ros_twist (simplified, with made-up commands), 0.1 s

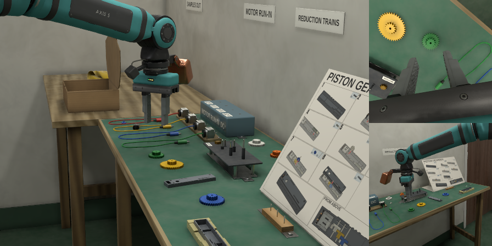R 458 -493 101, 0 0 -100, 57 82 0, 40. Base. Camera -932 -384 439, 96 -13 -24, -13 -99 0

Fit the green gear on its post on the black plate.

twist: {linear: {x: -0.001, y: -0.002, z: -0.115}, angular: {x: 0.02, y: -0.03, z: -0.32}}
gripper: {position: 0.040}
cmd_vel: {linear: {x: 0.000, y: 0.000}, angular: {z: 0.00}}
